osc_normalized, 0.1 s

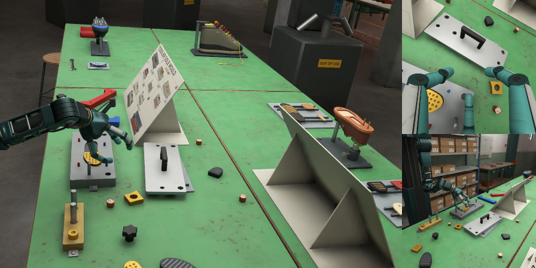R 469 -2 115, 65 -1 -76, -15 -98 -12, 68, tips 0 -42 153, 37 21 152, -37 21 152. Base. Camera 204 -1108 746, 40 80 -44, 91 -39 11

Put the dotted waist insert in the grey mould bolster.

[0.006, -0.053, -0.038, 0.002, 0.110, -0.029, 0.07, 0.000, 0.000, 0.000, 0.000, 0.000, 0.000, 0.000, 0.000, 0.000, 0.000, 0.000, 0.000]
